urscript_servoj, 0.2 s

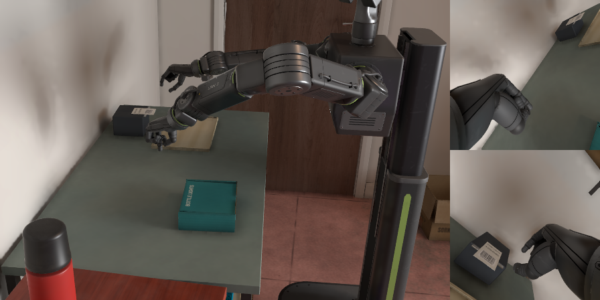R joints 53 62 -58 91 22 -28 55, 669 -358 160, 56 1 -83, 83 2 56, 13, tips 13 21 104, 13 57 105, 5 37 63, -8 34 55, -18 32 50. L joints 126 46 -144 105 67 -18 52, 586 199 172, 15 -8 -99, -89 42 -17, 0, tips 18 -37 68, 15 -39 104, 5 -37 63, -9 -34 56, -19 -32 50. Torso joints 696. Base. Camera 313 1523 787, 7 -91 -42, -100 -8 2
servoj([0.9201, 1.0850, -1.0091, 1.5923, 0.3918, -0.4956, 0.9620]) # right
rq_move(213) # right
set_thumb([0.013, 0.021, 0.104]) # right
set_index([0.013, 0.057, 0.105]) # right
set_middle([0.005, 0.037, 0.063]) # right
set_ring([-0.008, 0.034, 0.055]) # right
set_little([-0.018, 0.032, 0.050]) # right
servoj([2.1942, 0.8012, -2.5124, 1.8376, 1.1767, -0.3229, 0.9113]) # left
rq_move(255) # left
set_thumb([0.018, -0.037, 0.068]) # left
set_index([0.015, -0.039, 0.104]) # left
set_middle([0.005, -0.037, 0.063]) # left
set_ring([-0.009, -0.034, 0.056]) # left
set_little([-0.019, -0.032, 0.050]) # left
set_torso([0.696])
set_base([0.000, 0.000, 0.0000])

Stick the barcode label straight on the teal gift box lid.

servoj([0.6694, 0.9797, -0.7870, 1.5691, -0.0149, -0.4019, 1.1736]) # right
rq_move(230) # right
set_thumb([0.013, 0.024, 0.104]) # right
set_index([0.013, 0.055, 0.105]) # right
set_middle([0.006, 0.037, 0.063]) # right
set_ring([-0.008, 0.034, 0.056]) # right
set_little([-0.018, 0.033, 0.049]) # right
servoj([2.1943, 0.8004, -2.5129, 1.8369, 1.1782, -0.3224, 0.9104]) # left
set_index([0.014, -0.040, 0.104]) # left
